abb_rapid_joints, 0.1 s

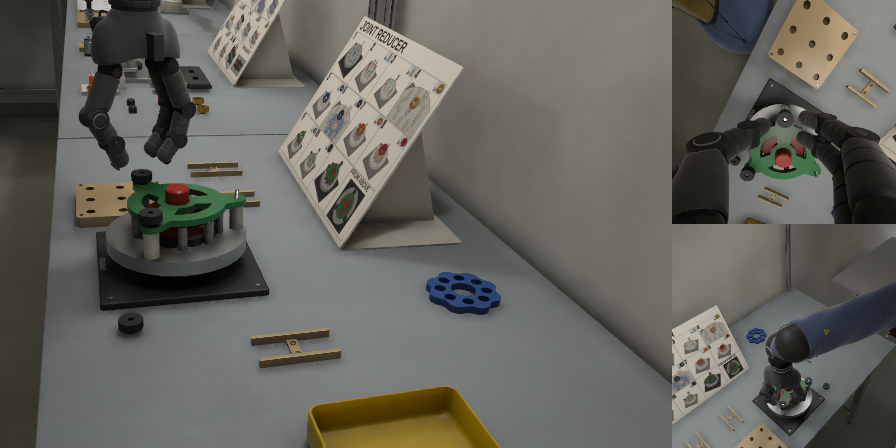R joints 1 133 17 135 -66 40 139, 468 -408 141, 0 0 -100, 98 20 0, 35, tips 0 -30 177, 15 28 178, -15 28 178. Torso joints 410. Base. Camera 140 -1259 450, 56 72 -41, 81 -58 8
MoveAbsJ [1.3,133.3,17.1,134.8,-65.8,40.4,138.7], vmax, fine, tool0;
g_MoveTo 35.4;
Set_thumb [0.0,-29.7,177.0];
Set_index [15.2,28.2,177.6];
Set_middle [-15.2,28.2,178.3];
Set_torso [409.9];
Set_base [0.0,0.0,0.0];

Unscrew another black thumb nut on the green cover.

MoveAbsJ [1.2,133.1,17.0,135.1,-65.7,40.0,138.9], vmax, fine, tool0;
g_MoveTo 36.0;
Set_thumb [0.0,-30.6,176.9];
Set_index [15.2,28.2,177.5];
Set_middle [-15.2,28.7,178.3];
Set_base [0.0,0.1,0.0];
